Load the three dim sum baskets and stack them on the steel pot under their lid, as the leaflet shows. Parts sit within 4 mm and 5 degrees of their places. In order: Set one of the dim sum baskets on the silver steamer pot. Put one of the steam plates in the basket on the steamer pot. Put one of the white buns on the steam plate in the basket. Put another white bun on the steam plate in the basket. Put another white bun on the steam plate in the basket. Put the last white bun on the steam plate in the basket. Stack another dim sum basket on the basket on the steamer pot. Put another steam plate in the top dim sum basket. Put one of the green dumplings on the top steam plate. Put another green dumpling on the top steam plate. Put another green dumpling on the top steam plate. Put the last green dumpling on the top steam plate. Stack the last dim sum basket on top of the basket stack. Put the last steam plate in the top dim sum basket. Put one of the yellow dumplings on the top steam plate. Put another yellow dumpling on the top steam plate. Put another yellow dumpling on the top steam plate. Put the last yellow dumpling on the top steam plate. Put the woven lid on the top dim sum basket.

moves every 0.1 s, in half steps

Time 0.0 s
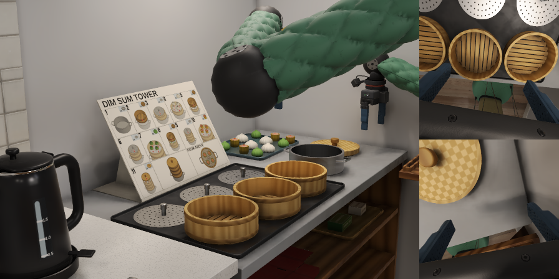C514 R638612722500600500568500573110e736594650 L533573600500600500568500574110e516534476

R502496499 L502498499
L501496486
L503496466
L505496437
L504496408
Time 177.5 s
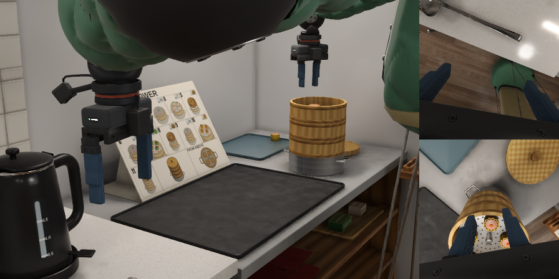C514 R576573700499600500592501540039e693474667 L466571449500600500545500589110e498495329

R471554610
R472562604
R473560602
R475556598
R474558600
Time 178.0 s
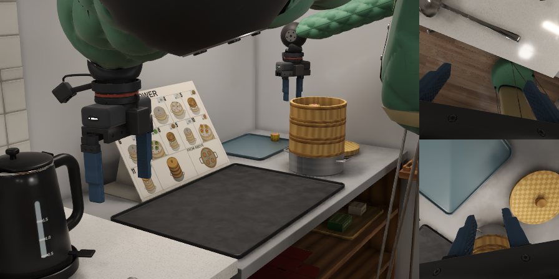C514 R569590729499600499592501540039e677491674 L465570450500600500546500589110e498495329

R472558599503500499500
R471562601e403574517
R470566603
R473568597
R482578574
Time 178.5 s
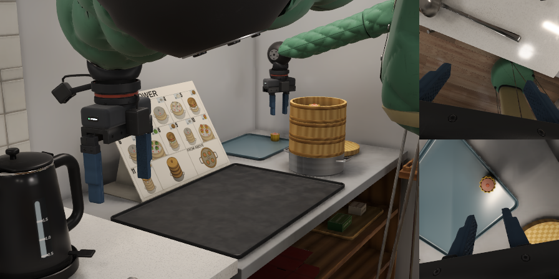C514 R561608756500600499592501540039e654509677 L465571449500600500546500589110e498495329

R488580551
R494566527
R500542509
R503520499
hold
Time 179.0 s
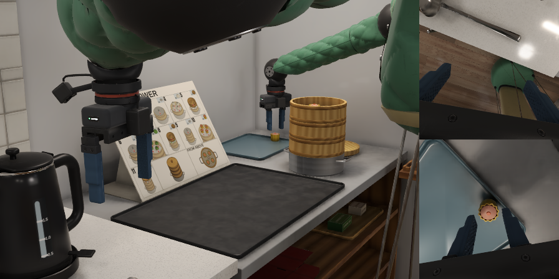C514 R559622762500600500592500540039e641520676 L466570449500600500546500589110e498494328

hold
hold
hold
hold
R502508497
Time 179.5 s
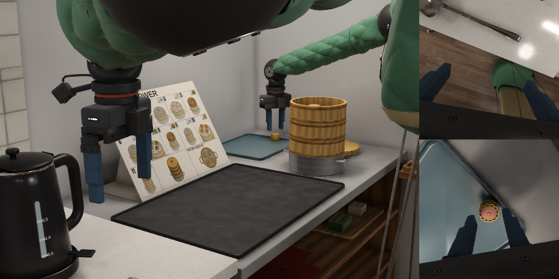C514 R559622762500600500592500540039e641520676 L465571449500600500545500589110e498495328

R502520497
R500528496
R498530495
R500522496
R502512497
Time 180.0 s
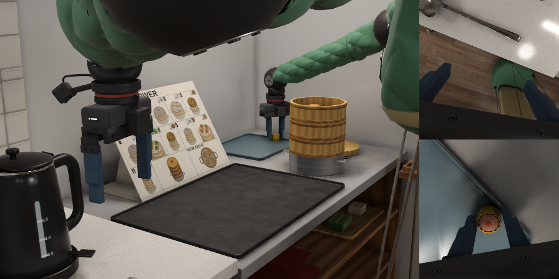C514 R559630761500600500592500540039e638524675 L465571449500600500546500589110e498495328

R502504497
hold
R500498496500500500497
hold
hold
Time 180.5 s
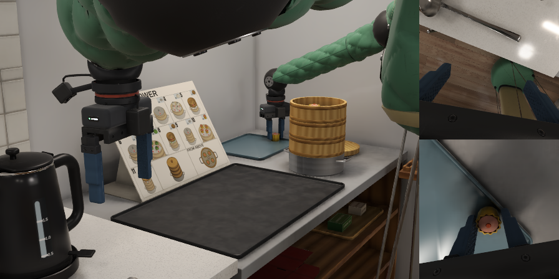C514 R559631761500600500592500540036e637525674 L465571449500600500546500589110e498495329

R499498497500500500497
hold
R499498497500500500497
hold
hold
R500498496500500500497
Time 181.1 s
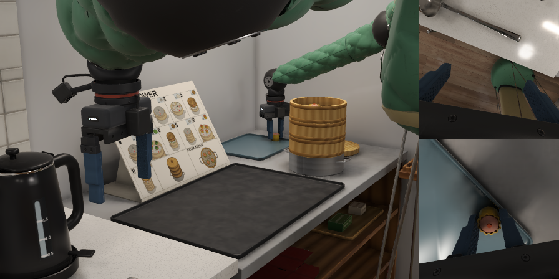C514 R559631761501600500592499540031e637525674 L465571449500600500546500589110e498495329

hold
hold
hold
R500474496499500502497e494488503
R501446494499500502496
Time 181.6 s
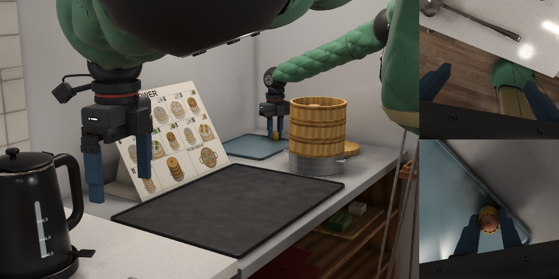C514 R559629761500600500592500540028e638524675 L465571449500600500546500589110e498495329

R504408489
R507384474
R512370458
R515378440500500500500
R519390421
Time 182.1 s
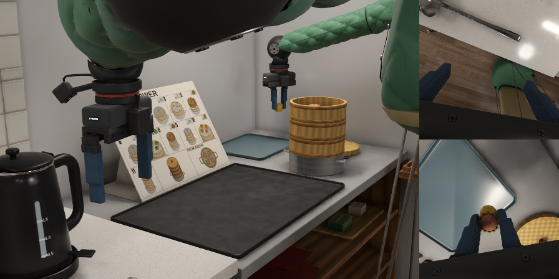C514 R562598751500600501592500540026e656507677 L466570449500600500546500589110e498494328

R522406407
R524422395
R525436386
R528446380
R529450374
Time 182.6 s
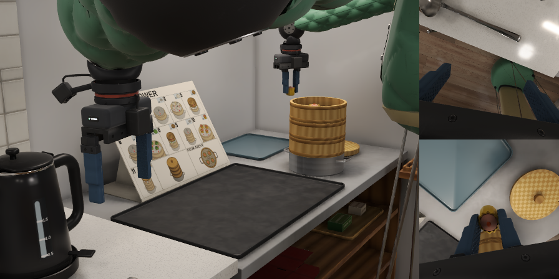C514 R568580721500600501592500540027e678489674 L465571449500600500546500589110e498495329

R530450372
R530452377
R528452376
R528456376e540468481
R528462371e537470479
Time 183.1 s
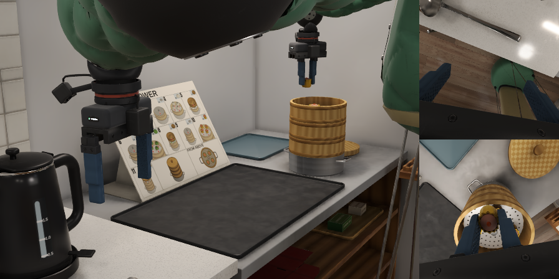C514 R576568688500600501592500540027e693474667 L465571449500600500545500589110e498495329

R528474371
R529502381
R524526399
R514540437
R508538473
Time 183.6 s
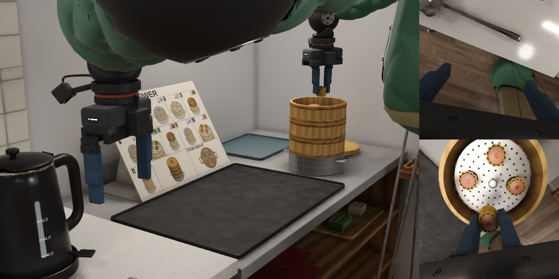C514 R581572664500600500592500540027e698468664 L465571449500600500545500589110e498495329

R503524490
hold
hold
hold
hold
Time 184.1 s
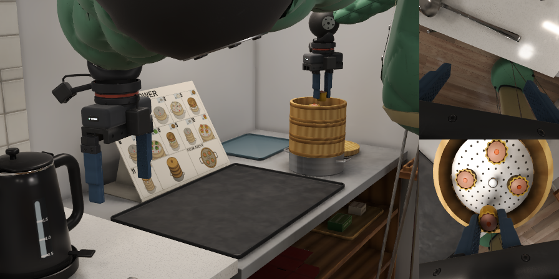C514 R582575663500600500592500540027e697469664 L465571449500600500546500589110e498495329

hold
R501510498
R500524500
R500534500
R503542499
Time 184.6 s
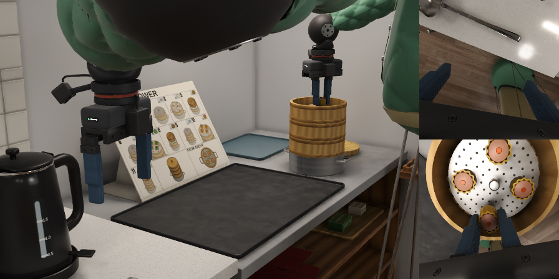C514 R582582663500600500592500540027e696471665 L465571449500600500545500589110e498495329

R503540499
R502530497
R504520497
R504514497
hold
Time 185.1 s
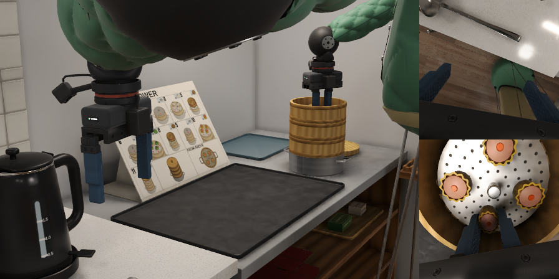C514 R582589663500600500592500540027e693474667 L465571449500600500546500589110e498495329

R501498498501498498513
hold
R499498497500500500500
hold
hold
hold
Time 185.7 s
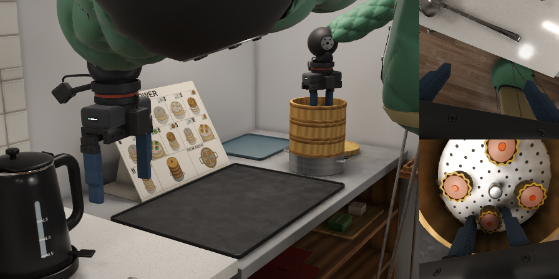C514 R582589663501600500591499540040e693475667 L465571449500600500546500589110e498495329

R503474499
R503448502
R509422517500494500500
R518410537500484500500
R532436570500472500500e530470480
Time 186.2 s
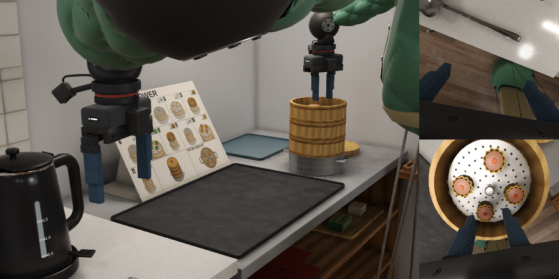C514 R584574668501600500589499545040e698467663 L465571449500600500546500589110e498495329

R541474598499464502509e522482485
R545498612499460502500e514494492
R549508619502458501500
R547514618502456501500
R547514613500456500500
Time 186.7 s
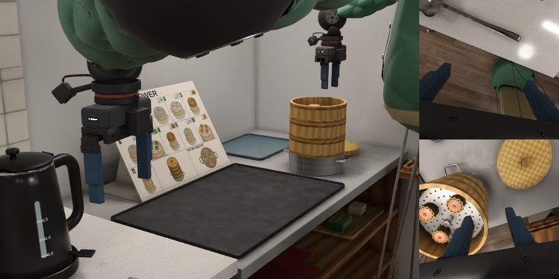C514 R595573698500600500566500575049e703463660 L465571449500600500545500589110e498495329

R548516611500458500500
R545526605502460501500
R534554583502468501500
R528588561503476499500
R514610528503486499500
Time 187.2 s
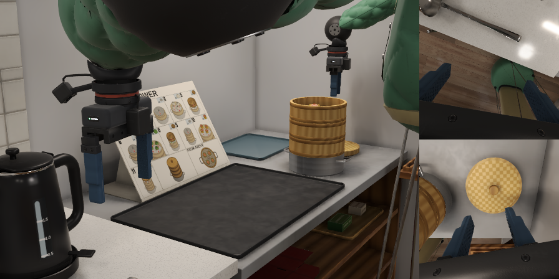C514 R606587724499600499538501592049e698469664 L466571449500600500545500589110e498495329

R505618507
R500614496
R500602496
R500574496
R501548494
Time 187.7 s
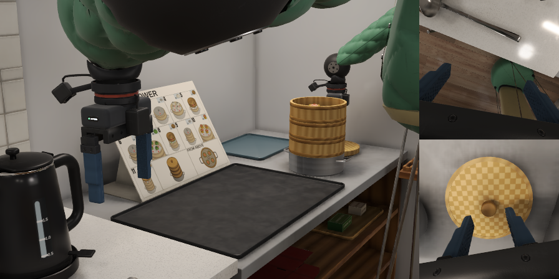C514 R606616725500600499536501593049e688482669 L465571449500600500546500589110e498495329

R502518497
hold
hold
hold
R502508497
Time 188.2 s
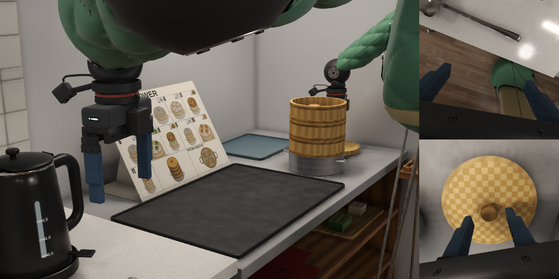C514 R606619725500600500536500593049e687483670 L465571449500600500546500589110e498495329

R502520497
R502526497
R504524497
R502518497
R500510496
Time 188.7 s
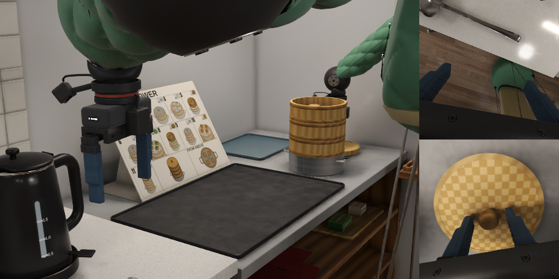C514 R607626725500600500536500593049e685487671 L465571449500600500546500589110e498495329

R502504497
hold
hold
R501494498500500500460
R501496498500500500460
